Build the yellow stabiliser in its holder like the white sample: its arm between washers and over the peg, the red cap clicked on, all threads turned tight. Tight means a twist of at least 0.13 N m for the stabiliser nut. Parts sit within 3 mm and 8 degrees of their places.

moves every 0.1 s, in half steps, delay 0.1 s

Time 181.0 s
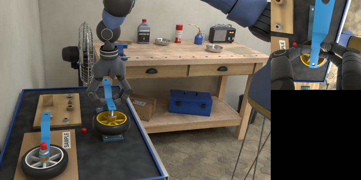C524 R486611467503600507595495531020t500477658i515520660m485518660e517486557

R503520499
R503518499
R503514499
R505508498
R505504498
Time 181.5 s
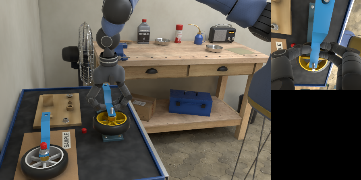C524 R485616467503600507595495530020t500477658i515520660m485518660e515489556

hold
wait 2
Rt500507497i500493497m500494498
Rt500500499i500499500m500499500
Rt500499500i500501500m500501500
Rt500498500i500503500m500503500
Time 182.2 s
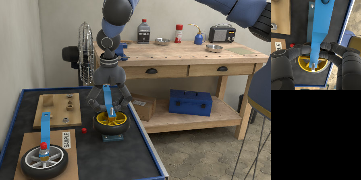C524 R486617467503600507595495531021t500476658i515521660m485519660e515490556

R503498499t500497499i500504499m500504499
Rt500495500i500506500m500508500
Ri500504500
Rt500498500
hold
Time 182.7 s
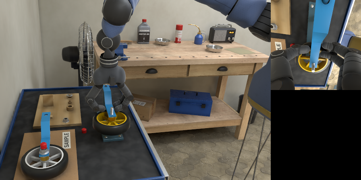C524 R486617467503600507595495531033t500471658i515527660m485526660e515490556

Rt500501501
Rt500501501
hold
hold
R500470500t500502499i500499499m500499499e507484503
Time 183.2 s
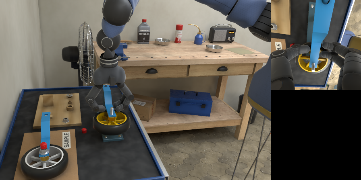C524 R486617467503600507595495530034t500471659i515527660m485528660e515490556

R496442505t500506497i500496498m500495498e514470507
R482418519t500510496i500492497m500492497e521462523
R466416539498500499500t500512495i500490496m500490496e525466535
R448432560t500498501i500500501m500500501
R435458572t500494504i500504503
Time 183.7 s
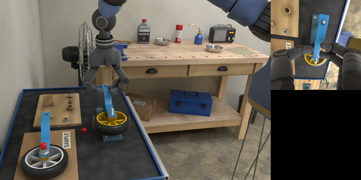C524 R480601473503600506595496531015t500482654i515519657m485520657e520482561

R426478579500500500500m500505503
R426492579499500502500e509508538
R427496582e508510535
R427496582499500502500e505512527
R427498582e502516524
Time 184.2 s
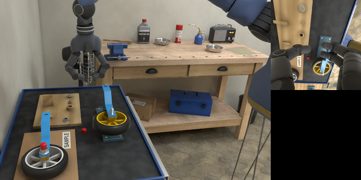C524 R460597494503600504595496531027t500474659i515524660m485524660e524482572

R427502582499500502500e499518519
R428516578499500502500e496524516
R432532573e490532509
R445560561499500504500e483544506
R462580544
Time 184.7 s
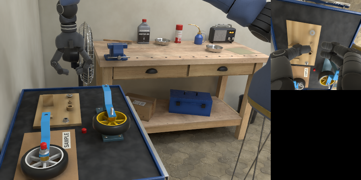C524 R441602515503600502595496531027t500474659i515524660m485524660e524486577

R480584525
R495572509499500502500e481560510
R503550499e486556514
R504528500e491542512
R503512497499500502500
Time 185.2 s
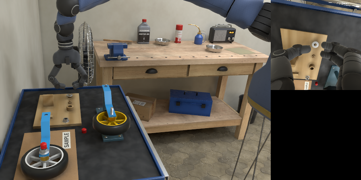C524 R437621520502600501595498531027t500474659i515524660m485524660e520499580

R504504495
hold
hold
R503498499
hold
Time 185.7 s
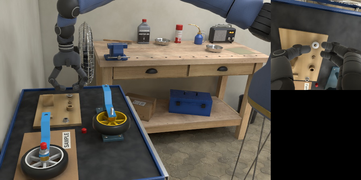C524 R437622519502600501595498531027t500474659i515524660m485524660e520501580

R503500499
R501514496
R502528494
R504530495
R503520497
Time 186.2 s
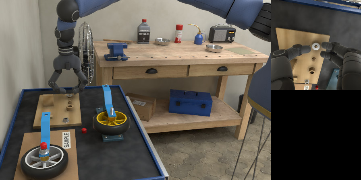C524 R437627519502600501595498531027t500474659i515524660m485524660e519503580

R503508499
R503502499
hold
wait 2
Rt500507500i500495500m500495500
hold
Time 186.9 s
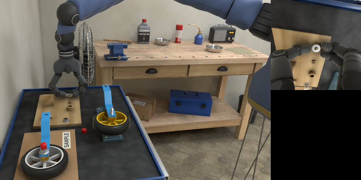C524 R437629519502600501595498531027t500474659i515524660m485524660e518505580

Ri500495500
Rt500503500i500495500m500495500
Rt500502500i500495500m500495500
Rt500498499i500499500m500500501
Rt500500498i500500499m500500499
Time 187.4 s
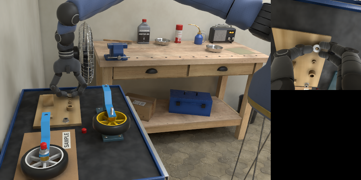C524 R437629519502600501595498531014t500481659i515518660m485518660e518505580

Rt500501498i500500499m500500499
R503494499t500503499i500497499m500497499
R503488499
R503482497
R505478498t500502499
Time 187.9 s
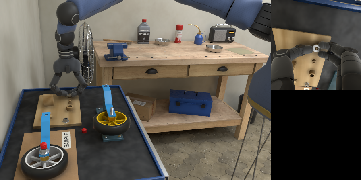C524 R436629519502600501595498531012t500482658i515516660m485517660e518505580

R503480499t500503499
R503486499
R503492499m500498499
hold
hold
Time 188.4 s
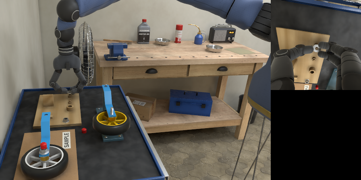C524 R437625519502600501595498531012t500482658i515516660m485517660e519504580

R503474499
R505446498
R511418489
R518408479e512456492
R530410460
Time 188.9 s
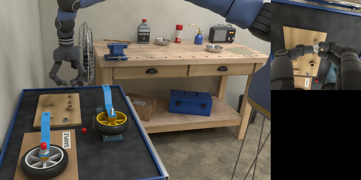C524 R438614518501600500595499531012t500482658i515516660m485517660e521499581

R543424443500500500500
R554448430
R562470425
R564484419e494490476
R567492418e493492474
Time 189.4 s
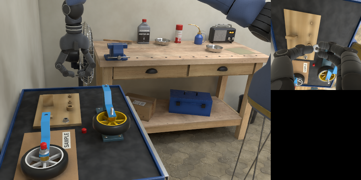C524 R450600502501600501595499531012t500482658i515516660m485517660e523490579

R568496414e491496473
R568498416498500499500e488500470
R568498416e488500470
R567496418e487500465
R568496416e485500460
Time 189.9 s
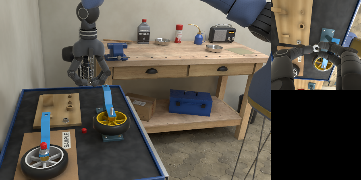C524 R467600480501600500595499531012t500482658i515516660m485517660e521487571

R568498416e486500458
R568502416e485502454
R564508421e483506453
R555516433
R543524448
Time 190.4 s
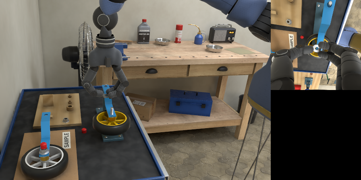C524 R484601459501600500595499531012t500482658i515516660m485517660e518486559

R526524471
R511518489497500501500
R505510498
R503502499
R503498497
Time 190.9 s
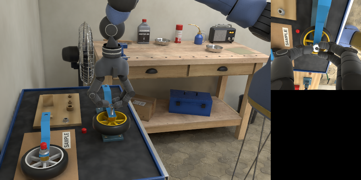C524 R488607454500600500595500531012t500482658i515516660m485517660e515489554

hold
hold
hold
R502502501
R503506499502500501500
R503508499
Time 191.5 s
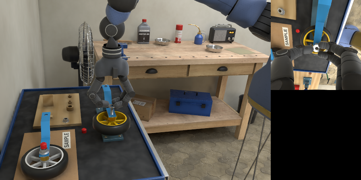C524 R488607454501600499595500531012t500482658i515516660m485517660e515490554

R503510497
R504516500
R504522500
R503518499
R503512499
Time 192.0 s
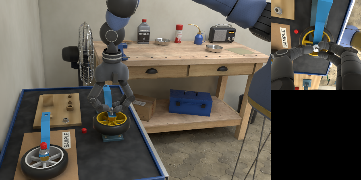C524 R488611454500600500595500531012t500482658i515516660m485517660e514492553

R503506499
hold
R503500499
R503498499
hold
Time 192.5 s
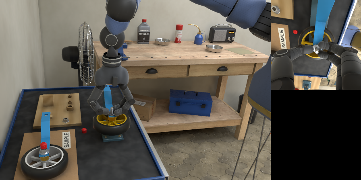C524 R488614454500600500595500531012t500482658i515516660m485517660e513493553

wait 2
Rt500501500i500499500m500499500
Rt500499500i500501500m500501500
Rt500498500i500502500m500502500
Rt500496500i500504500m500504500
hold
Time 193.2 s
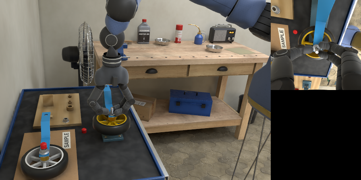C524 R488614454500600500595500531014t500481658i515517660m485518660e513494553

Ri500503500
Ri500502500
hold
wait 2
R498476499500494500500t500498500i500502500m500503500e506486500
R490458503501486498500e511474500
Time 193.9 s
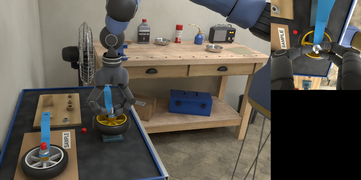C524 R488614454500600500595500531020t500478658i515521660m485520660e513494553

R474458507501476496500i500502500m500502500
R459474512504468495500
R445488516504464495500
R443496515504462495500
R445500516504462495500
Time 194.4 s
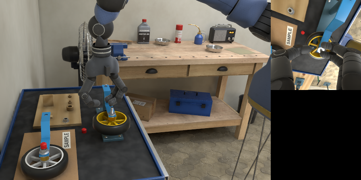C524 R479606456503600502586496552024t500476658i515523660m485523660e515488551

R448496515504462495500
R447496516506462496500e498490461
R447496516505462498500e498488454
R447498516505464498500
R447498516505464498500
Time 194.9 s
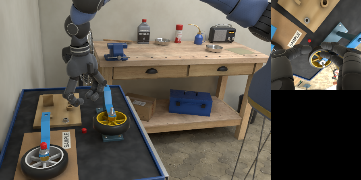C524 R464606461507599508562490577024t500476658i515523660m485523660e514485542

R445498516507462498500
R445498516507462498500
R450506513506462500500
R457518512506462500500
R473536509506462500500
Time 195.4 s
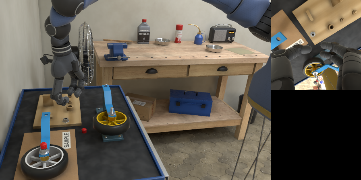C524 R449607466506599515533484593024t500476658i515523660m485523660e514484530

R489550502506462500500
R501556498506462500500
R505550498506466500500
R505536498504476501500e488532493
R504524500503486503500e486536503
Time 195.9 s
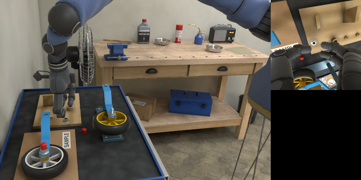C524 R445620467501598521500479598024t500476658i515523660m485523660e512488522

R504514501
R503504499
R503498499500500500500
hold
hold
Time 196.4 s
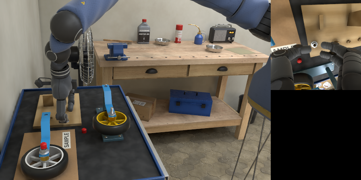C524 R445624467499597523494477597024t500476658i515523660m485523660e510492523

R503514499
R503528499
R503528499
R503516499
R503506499
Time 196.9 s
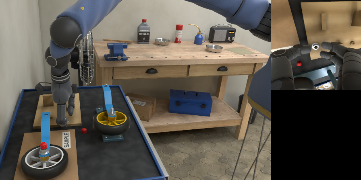C524 R445629467499597523494477597024t500476658i515523660m485523660e509495523

R504502500
hold
R503500499500498500500t500499501
hold
R503498499
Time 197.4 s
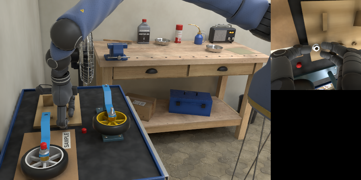C524 R445630467499597522493478597024t500477658i515523660m485523660e509496523

Rt500498502
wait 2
Rt500498502
hold
Rt500499502i500498500m500498500
Rt500504501i500495500m500495500
Rt500504500
Rt500504500i500495500m500495500
Rt500503500i500495500m500495500
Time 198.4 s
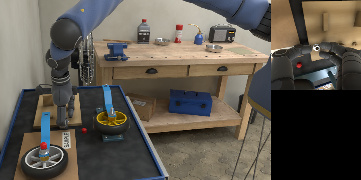C524 R445630467499597522493478597018t500478659i515519660m485520660e509496523

Rt500503500i500495500m500495500
Rt500503500i500495500m500495500
Rt500504500i500495500m500495500
Rt500504500i500495500m500495500
Rt500505500i500495500m500495500
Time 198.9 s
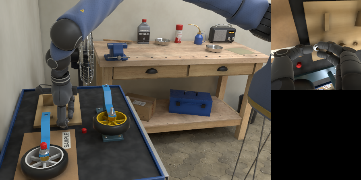C524 R445630467499597522493478597008t500482659i515512660m485513660e509496523

Rt500505500i500501500m500495500
Rt500501499i500499499m500499499
Rt500502498i500498498m500498498
Ri500497498
Rt500503498i500496499m500497498
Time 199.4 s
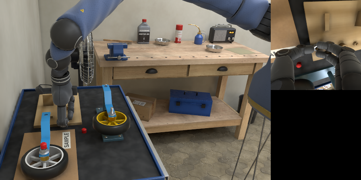C524 R445630467499597523493477597003t500484659i515511660m485510660e509496523

R503494499m500497499
R503488499
R503482499
R503478499
R503480499t500505498i500496498m500496498
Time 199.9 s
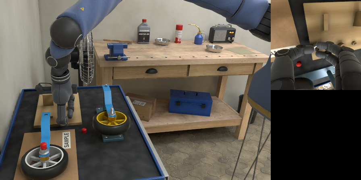C524 R445628467499597523493477597003t500484659i515510660m485510660e509495523

R503486497
hold
hold
hold
R504472500
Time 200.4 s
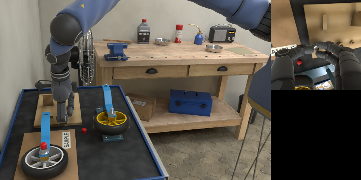C524 R445626467499597523493477597003t500484659i515510660m485510660e510493523

R507444498
R515420495500492500500
R527412491502480501500
R544418485502472501500
R559432479503466499500
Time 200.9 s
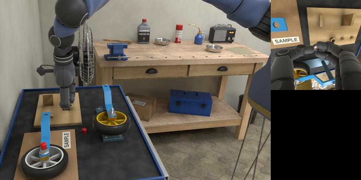C524 R449610466496597523484477596003t500484659i515510660m485510660e514484526

R572454478503464499500e527450508
R579470476501464498500e524456509
R584482474501464498500e517468511
R587490473501464498500e514476507
R589500473502464501500
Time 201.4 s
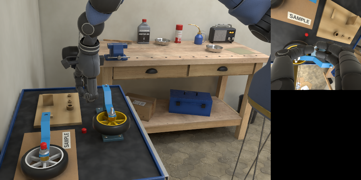C524 R468601460488597521454476585003t500484659i515510660m485510660e521470529

R587502473502464501500
R580506474501464498500
R570512479501466498500
R545514487501476498500
R522512491501486498500
